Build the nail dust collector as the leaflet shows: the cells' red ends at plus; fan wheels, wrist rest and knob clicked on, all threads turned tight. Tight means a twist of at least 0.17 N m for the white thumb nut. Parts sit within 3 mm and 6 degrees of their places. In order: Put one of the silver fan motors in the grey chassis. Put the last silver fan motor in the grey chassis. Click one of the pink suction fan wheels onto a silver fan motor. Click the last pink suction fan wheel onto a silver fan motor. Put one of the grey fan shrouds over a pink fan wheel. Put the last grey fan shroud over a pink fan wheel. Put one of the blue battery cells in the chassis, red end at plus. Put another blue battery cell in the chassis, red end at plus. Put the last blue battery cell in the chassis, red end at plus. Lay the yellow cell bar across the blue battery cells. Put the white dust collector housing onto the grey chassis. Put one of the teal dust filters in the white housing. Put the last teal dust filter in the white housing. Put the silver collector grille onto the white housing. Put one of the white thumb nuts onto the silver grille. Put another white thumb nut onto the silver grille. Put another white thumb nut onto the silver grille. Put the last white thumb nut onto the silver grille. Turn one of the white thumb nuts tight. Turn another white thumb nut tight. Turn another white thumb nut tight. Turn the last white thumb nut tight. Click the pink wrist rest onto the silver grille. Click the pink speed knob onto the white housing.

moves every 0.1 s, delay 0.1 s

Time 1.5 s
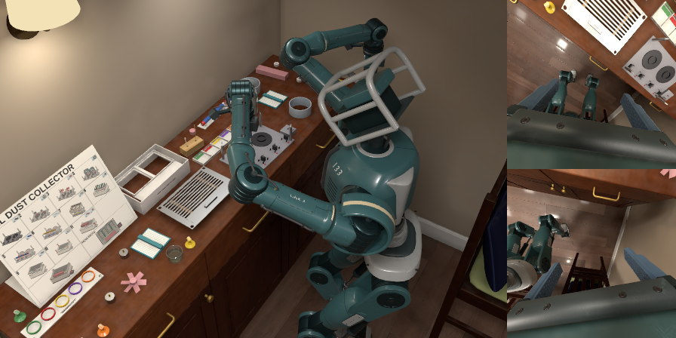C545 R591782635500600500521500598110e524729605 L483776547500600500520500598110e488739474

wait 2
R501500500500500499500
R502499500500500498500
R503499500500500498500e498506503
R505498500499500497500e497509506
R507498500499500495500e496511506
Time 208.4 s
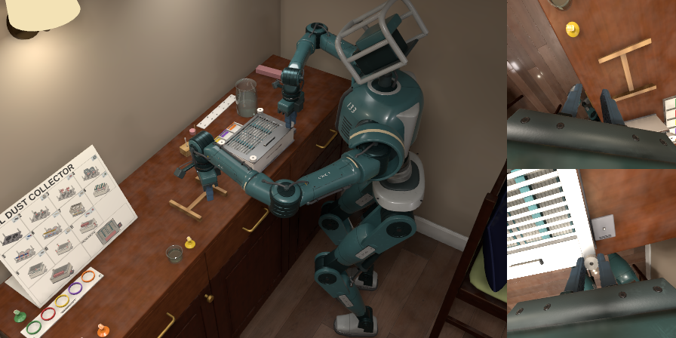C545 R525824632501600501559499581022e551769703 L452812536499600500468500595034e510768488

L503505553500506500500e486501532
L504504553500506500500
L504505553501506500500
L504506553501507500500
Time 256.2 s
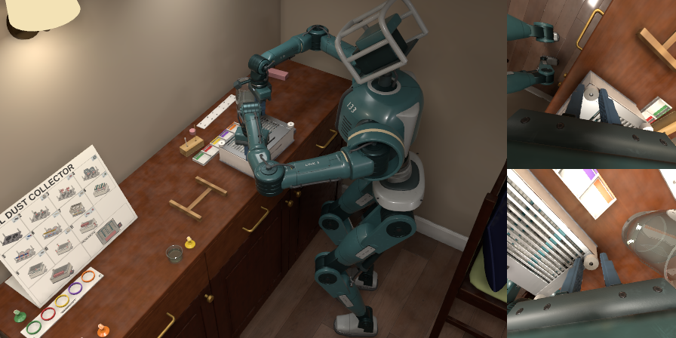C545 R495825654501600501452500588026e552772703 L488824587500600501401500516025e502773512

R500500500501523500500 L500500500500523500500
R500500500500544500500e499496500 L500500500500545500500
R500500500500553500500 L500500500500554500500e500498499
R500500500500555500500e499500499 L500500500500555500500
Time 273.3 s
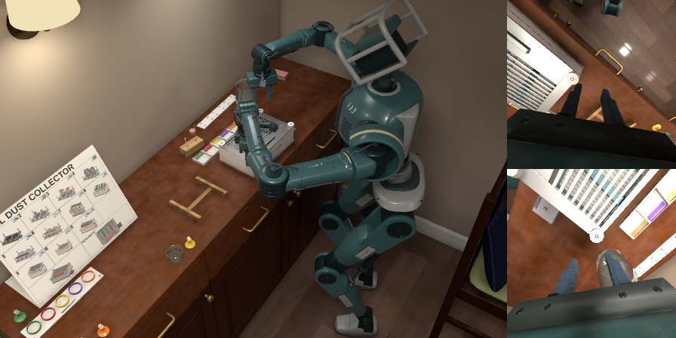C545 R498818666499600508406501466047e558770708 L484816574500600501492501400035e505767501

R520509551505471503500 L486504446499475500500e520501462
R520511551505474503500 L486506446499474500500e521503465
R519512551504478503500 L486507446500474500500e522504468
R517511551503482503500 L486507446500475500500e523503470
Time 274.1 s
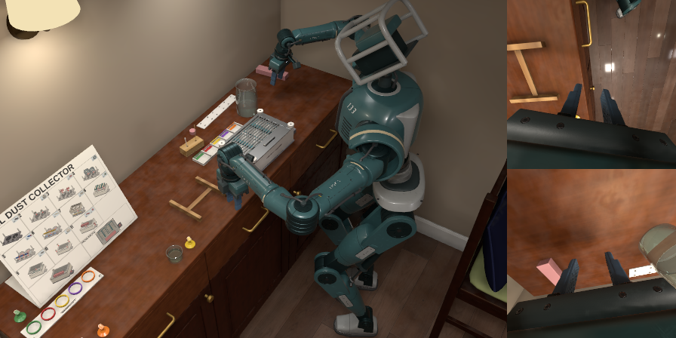C545 R512827710484598512448501415047e596770718 L472820527499600500563501423035e523769472

R496513554501496501500 L486507450500476500500
R492513553501497501500 L488506455500478500500
R488512549 L491505467500484500500
R487510543 L494503480500491500500
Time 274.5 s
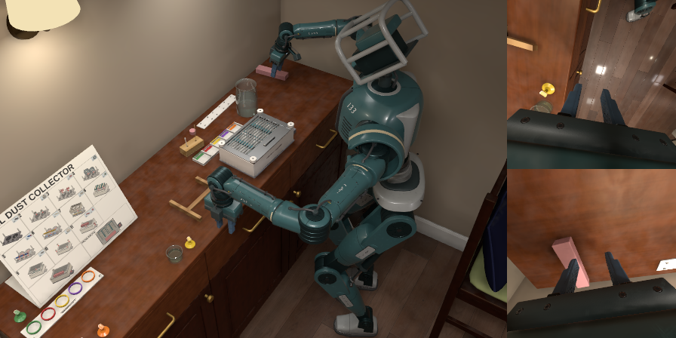C545 R511833733482598510454501411047e596771718 L466824505500600500587500450035e530770466

R489507530 L498501491499496500500
R492505518
R495502508 L500500500
hold
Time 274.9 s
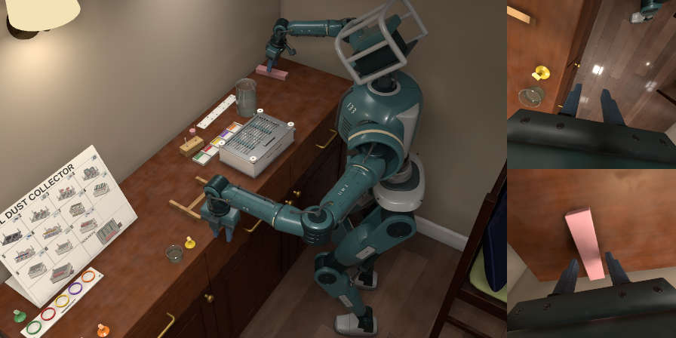C545 R507837747482598510454501411047e588773717 L464824500500600500591500458035e531771465

hold
hold
R499503500
R498506500
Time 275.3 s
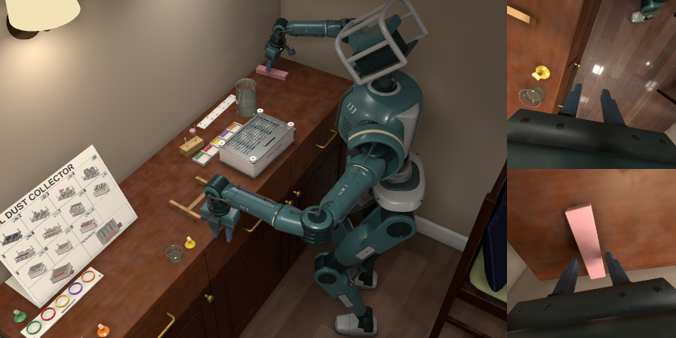C545 R506837748482598511454501411047e587773717 L464824500500600499591500458035e531771465

R498509500
R498511500
R498510501
R498508501
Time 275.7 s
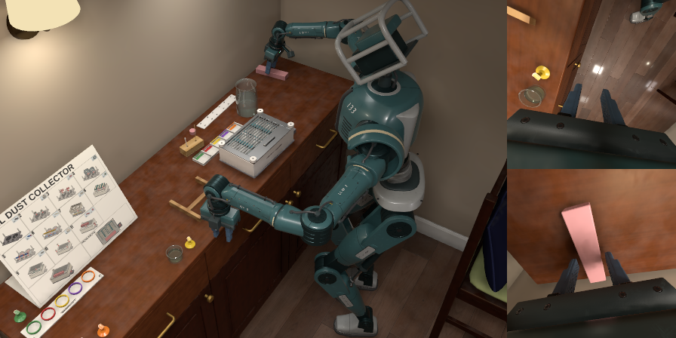C545 R505840748482598511454501411047e586774717 L464824500500600499591500458035e531771465

hold
hold
R500500500500500500460
R500500500500500500460
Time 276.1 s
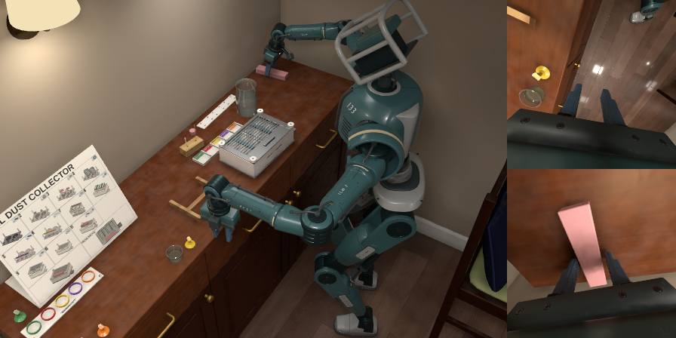C545 R505842748482598510454501411047e585775717 L464824500500600499591500458035e531771465

R500500500500500500460
R500500500500500500464
hold
hold
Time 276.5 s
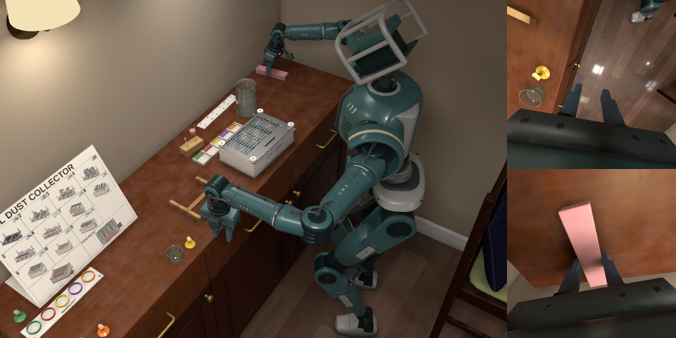C545 R505842748482598511454501411035e585775717 L464824500500600499591500458035e531771465

R500494500
R500486499
R500475497500498500500
R502468493500495500500
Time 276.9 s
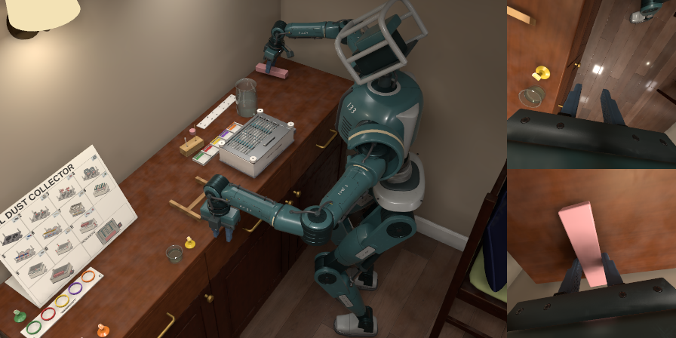C545 R505836748482598511455501411035e586773717 L464824500500600499591500458035e531771465

R506467480500489500500
R509470467499483500500
R510477457499477500500
R510483451500474500500
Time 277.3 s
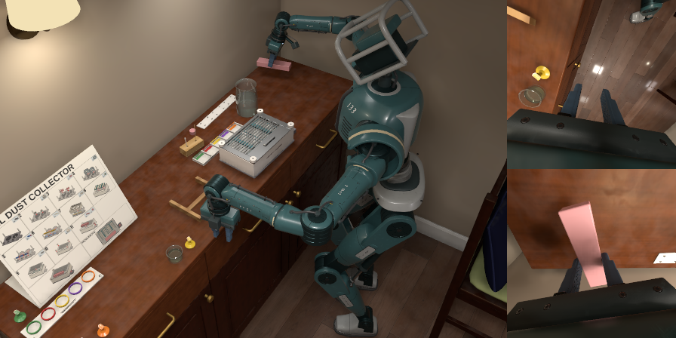C545 R507825738480598507473501404035e592771718 L464824500500600499591500458035e531771465

R509487448500473499500
R507490446499474499500
R504493445499474500500
R503495445499474500500
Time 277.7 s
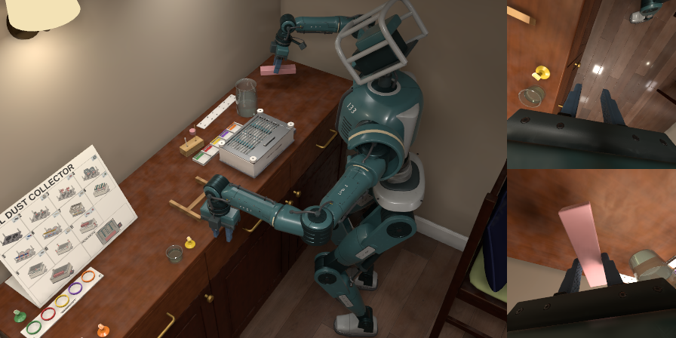C545 R511819715479598498512501401035e598770718 L464825500500600499591500458035e531771465

R500497445499476500500
R498498446500477500500e486498500 Le500500499
R495498446500479500500e480498500
R493498446499480500500e474499499
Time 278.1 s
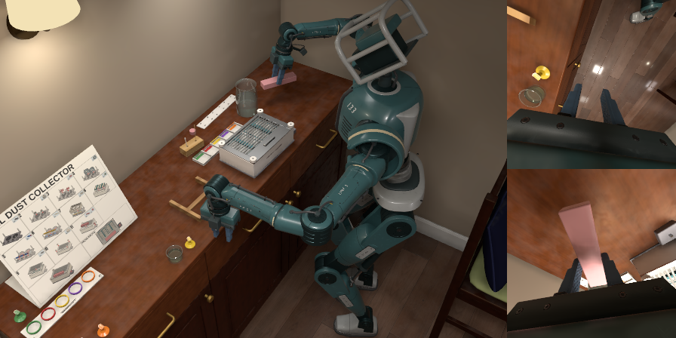C545 R511818692481598491546501411035e596770718 L464824500500600499591500458035e531771465

R491500446499482499500e469501498
R490500447500484500500e465501496
R488500448500486500500e463500493 Le500498499
R487499449499488500500e461499490
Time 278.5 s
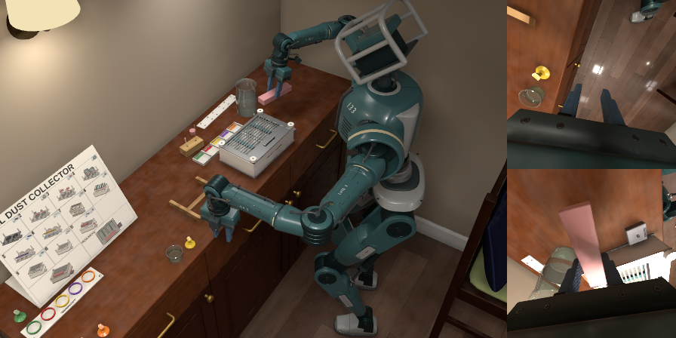C545 R508818669484598486567500426035e583770716 L464825500500600499591500458035e531771465

R487500449499490500500
R487500449500492500500
R486500448500493500500
R487500449500495500500
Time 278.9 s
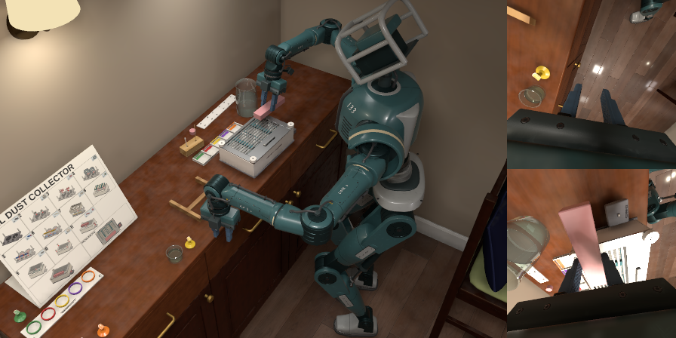C545 R502817647487598484577500437035e565769711 L464824500500600499591500458035e531770465

R489501449500497500500e459499474
R489501449499498501500e462498471
R491501452499498501500e467499472
R494502458e473498474
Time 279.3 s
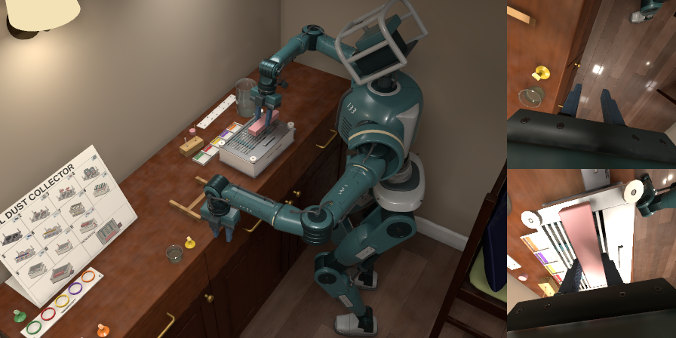C545 R497818624487598483580500441035e547769699 L464825500500600499591500458035e531770465

R497503471
R498504484
R500503493
hold
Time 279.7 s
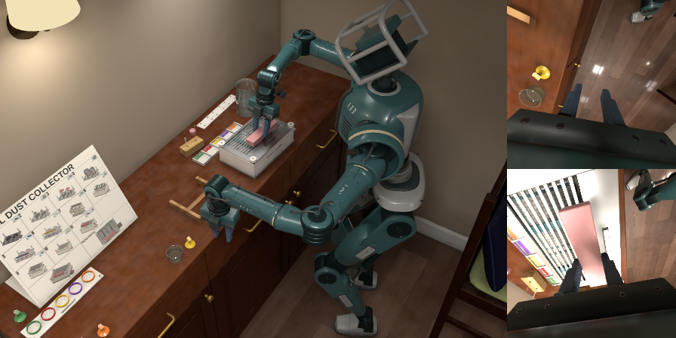C545 R496819614487598483581500441035e538769691 L464824500500600499591500458035e531770465

hold
hold
R503500498
R506500496
R510500492
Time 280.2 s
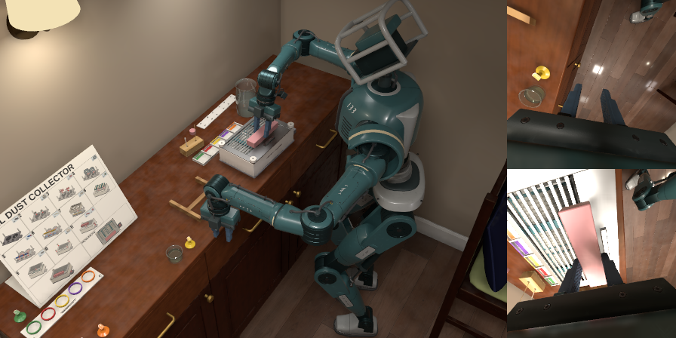C545 R497819613487598483581500441035e538769690 L464825500500600499591500458035e531770465

R513500490
R512500491501500500500
R508500494
R504502497
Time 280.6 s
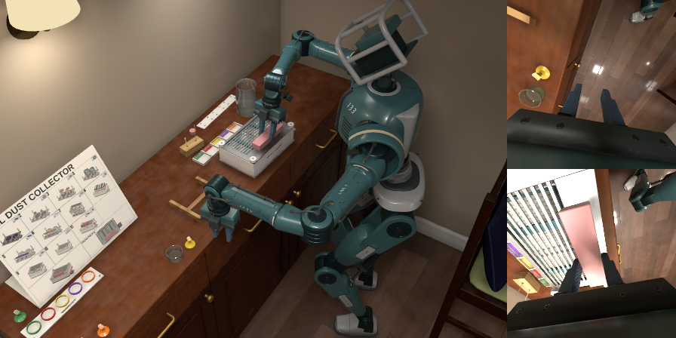C545 R502819609487598484581501441035e537769689 L464824500500600499591500458035e531770465

R501504499
R500505500
R500505500
R500505500
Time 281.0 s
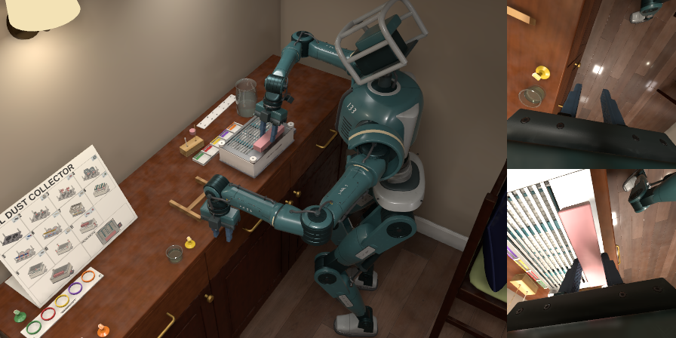C545 R502821609487598484581501441035e536770689 L464824500500600499591500458035e531770465

R500504500
R500502500
hold
R500500500
hold
R500501500
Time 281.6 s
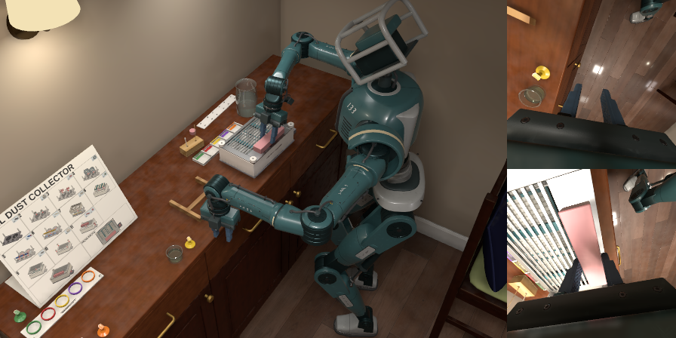C545 R502823609487598484581501441035e536771689 L464824500500600499591500458035e531770465

R500504500
R500507500
R500511500
R500514500
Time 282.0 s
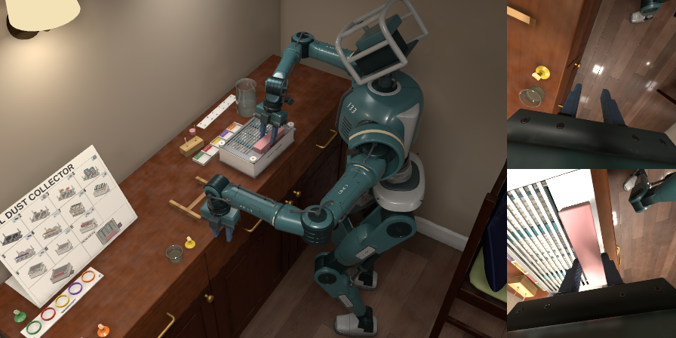C545 R502823609487598483581501441035e536771689 L464824500500600499591500458035e531770465

R500514500
hold
hold
R500509500
R500504500
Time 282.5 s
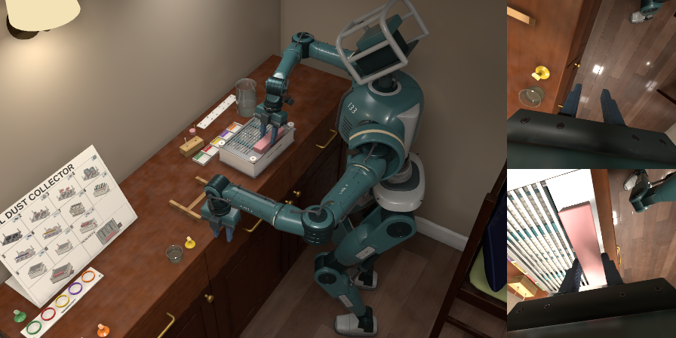C545 R502823609486598483581501441035e536771689 L464824500500600499591500458035e531770465

R500501500
R500498500
R500497500
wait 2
R500497500500500499510
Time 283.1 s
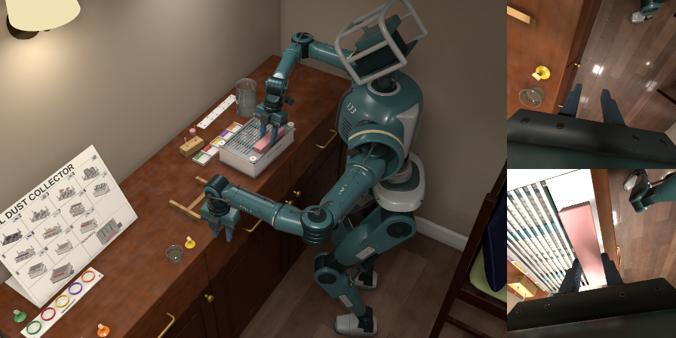C545 R502823609486598483581501441035e536771689 L464824500500600499591500458035e531770465

R500497500500500499509
hold
hold
R500501500501500500500
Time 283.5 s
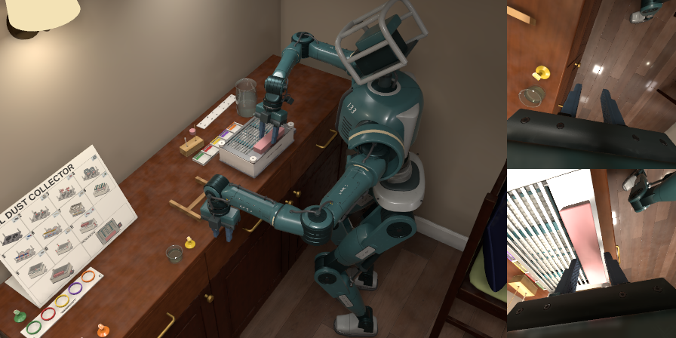C545 R502822609487598483581500441044e536771689 L464824500500600499591500458035e531770465

R500501500
hold
hold
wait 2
R500494500 L500496500500500500503
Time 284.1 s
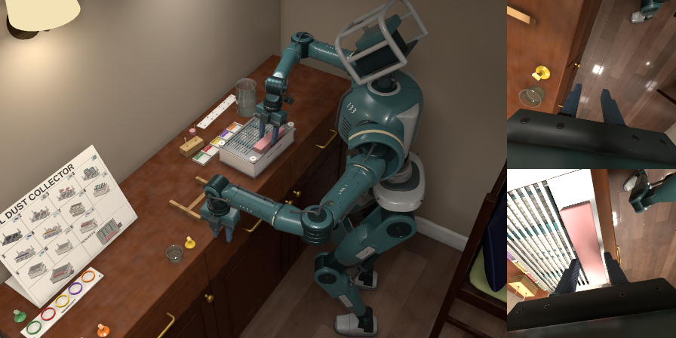C545 R502823609487598484581501441044e536771689 L464824500500600499591500458035e531770465

R500488501 L500490500
R500481504501500499500 L500481500
R501478510502500498500 L500474500
R501482524505500496500 L500470500
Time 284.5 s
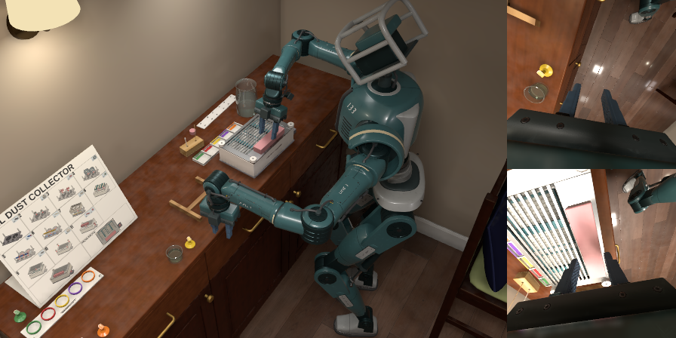C545 R502816610488598485581501441044e536768689 L464819500500600499591500458038e531769465

R502490538508500494500 L500472500
R503496543509500493500 L500479500
R503500542509500493500 L500487500
R502501531507500494500 L500494500
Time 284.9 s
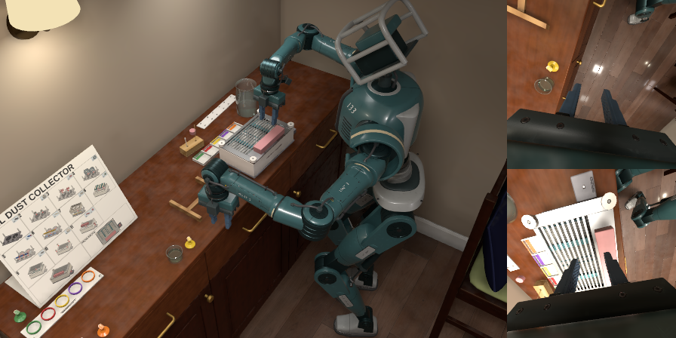C545 R503812626496600496581500441044e541765694 L464808500500600499591500458038e530766466

R501501519505500496500
R500500508
R500500503
hold
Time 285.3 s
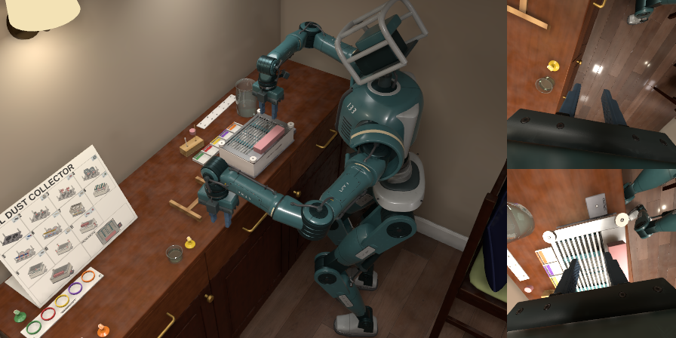C545 R503813633501600502581500441044e543764696 L464807500500600499591500458038e530766466

hold
hold
B500500496
B500501487
B500502477
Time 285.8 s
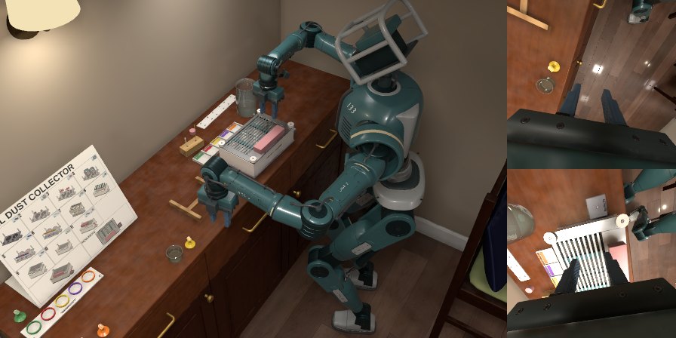C545 R504813634501600502580500440044e544764696 L463807501500600499590500457038e530766466

B500502469
B500503461
B500503452
B501504444
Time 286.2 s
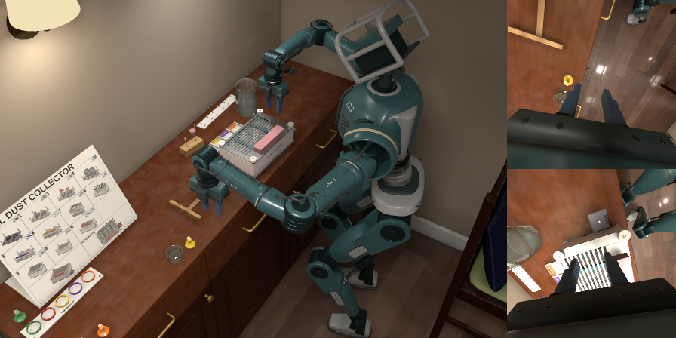C545 R510813642501600502574500432044e554764700 L456807514500600499585500448038e520766472

B501504439
B500505433
B500505428
B500505424
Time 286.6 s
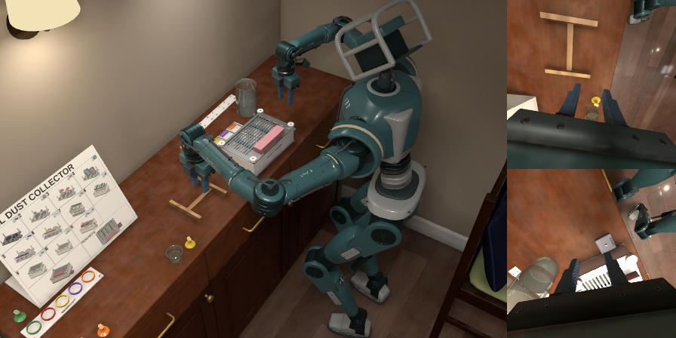C545 R522813657502600501559500419044e576764705 L445807541500600499574500432038e500766487

B501506421
B501506419
B501506419
B500505419
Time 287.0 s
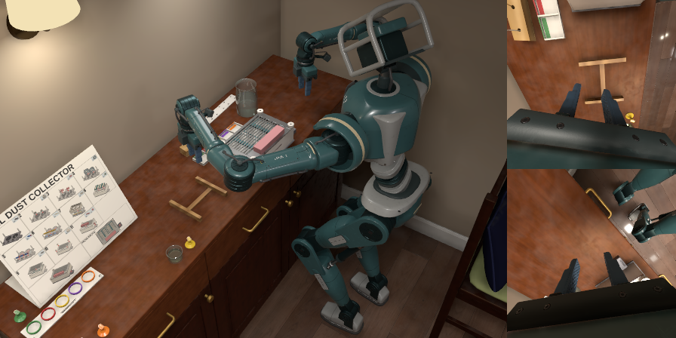C545 R542813671502600501538500408044e605764704 L439807577500600499555500417038e480766510

B500505421
B501505423
B501506427
B500505431
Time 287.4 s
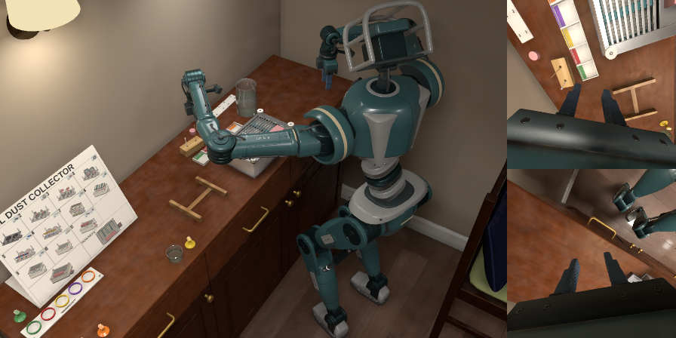C545 R564813680502600500515500401044e634764697 L442807613499600500534500406038e466766539

R500500499 B500504437
B500504443
B500504450
B500503458
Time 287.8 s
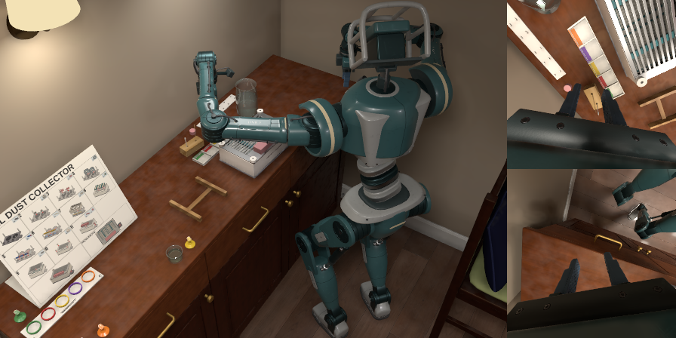C545 R582813682502600500497500400044e655764686 L450807640499600500516500401038e459766564

B501502466
B501502475
B500501484
hold
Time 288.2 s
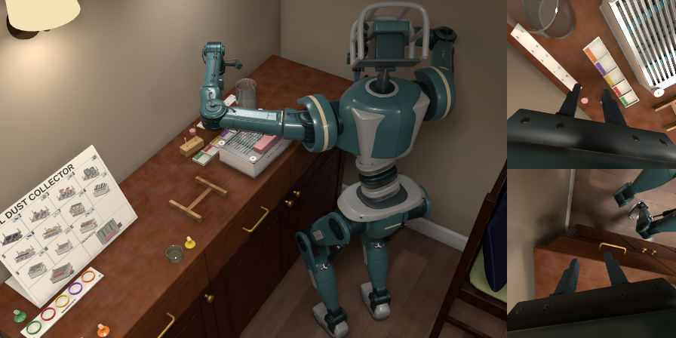C545 R591813683502600500487500401044e665764679 L456807653499600500507500400038e458766578

hold
hold
hold
hold
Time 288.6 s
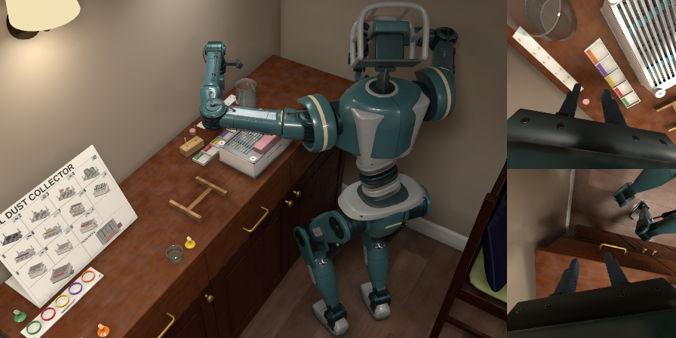C545 R592813683502600500487500401044e667764678 L456807654499600500506500400038e458766579

L495503499500498500500
L488507498501495500500
L477513496502491500500
L468517495502488500500
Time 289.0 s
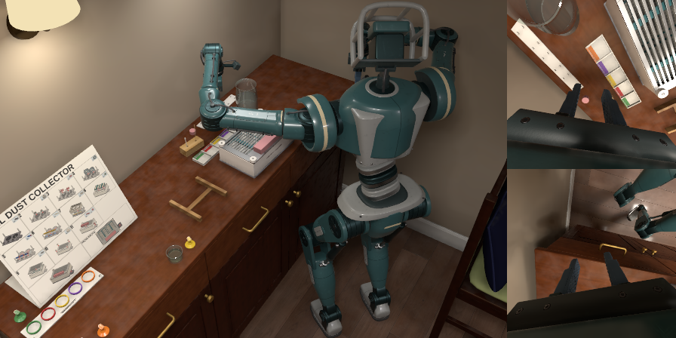C545 R592813683502600500487500401044e667764678 L451810653499600501514501401038e458767578

L461522494503485501500
L458526493503484501500
L459531493503484501500
L464535496503486501500
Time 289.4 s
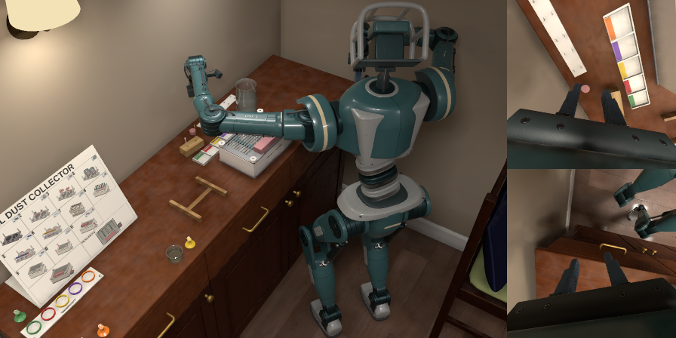C545 R592813683502600500487500401044e667764678 L436819651498600504533505406038e457770576

L475537498502491501500
L487536500501496501500
L495527500
L499517500
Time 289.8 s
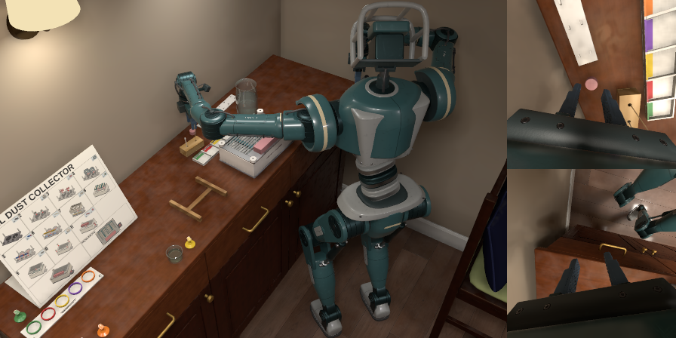C545 R592813683502600500487500401044e667764678 L426835650497600506544507410038e458774577

L501508501
hold
hold
hold
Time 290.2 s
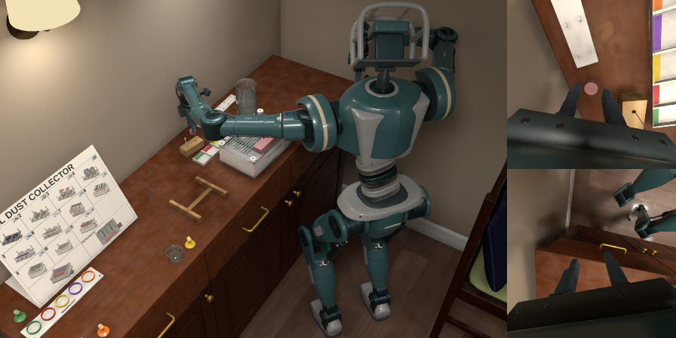C545 R592813683502600500487500401044e667764678 L426838650497600506544507410038e458776577

L500502500
L500505500500499500500e500499501
L499509500e500499502
L499510500
L500510500
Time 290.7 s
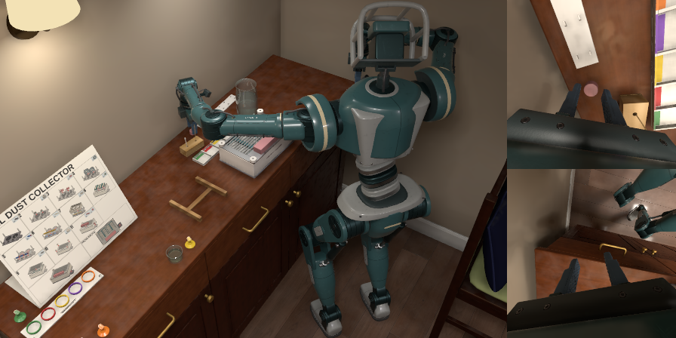C545 R592813683502600500487500401044e667764678 L426840650497600506545507411038e458775577

L500507501
L500504501
hold
hold
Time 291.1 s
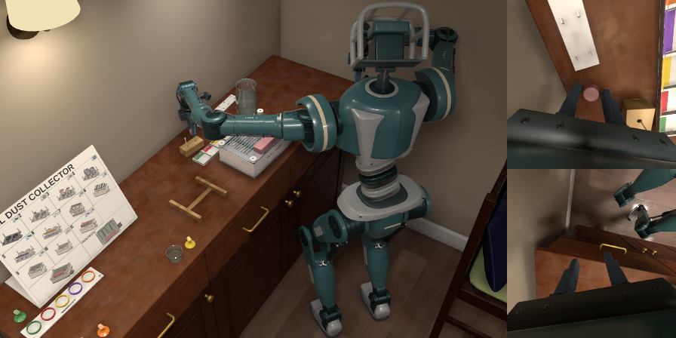C545 R592813683502600500487500401044e667764678 L426844650497600506544507411038e458776578

L500500500500500500463
hold
hold
hold
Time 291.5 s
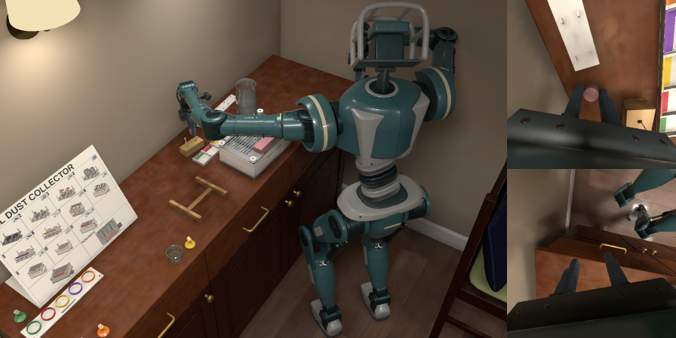C545 R592813683502600500487500401044e667764678 L426844650497600506544507411026e458777578

hold
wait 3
L500493500
L500485499
L501473499
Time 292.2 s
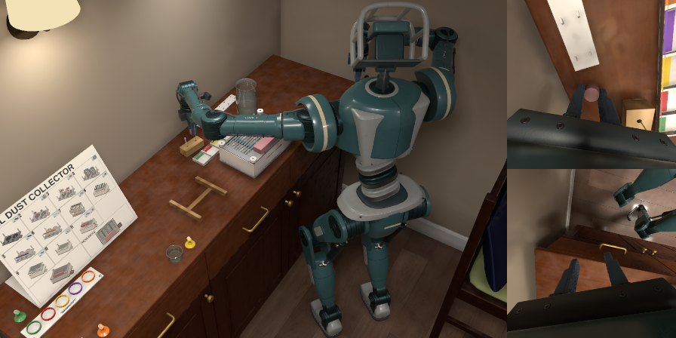C545 R592813683502600500487500401044e667764678 L426843650497600506544507411025e458776578

L504466499500502500500
L514467499500509500500
L526473498500517500500
L539480498499528500500
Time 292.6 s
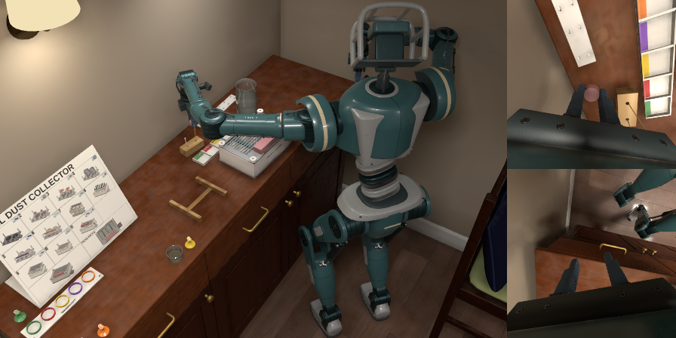C545 R592813683502600500487500401044e667764678 L429830650497600507539508408025e457773575

L549484498499536499500
L555488499500539499500
L556491499500540499500e499496494
L557493498500541499500e500496499
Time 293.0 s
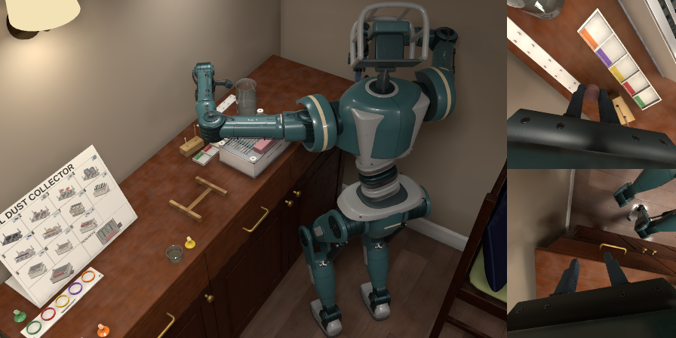C545 R592813683502600500487500401044e667764678 L449822649500600508492508401025e457771569

L556494498500541500500e500497503
L556496498500541500500e500499508
L556496498499541499500e501500513
L557497498499541499500e501500517
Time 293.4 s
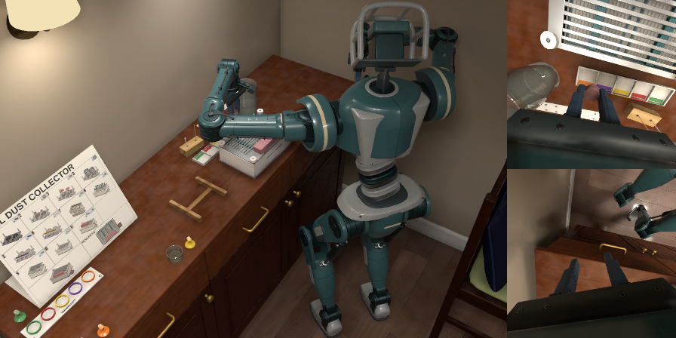C545 R592813683502600500487500401044e667764678 L476819648504600506430507429025e457770572

L556497498500541499500e502500521
L556498498500541499500e503500526
L555499498500540500500e505500530
L555502498500540500500e507500534
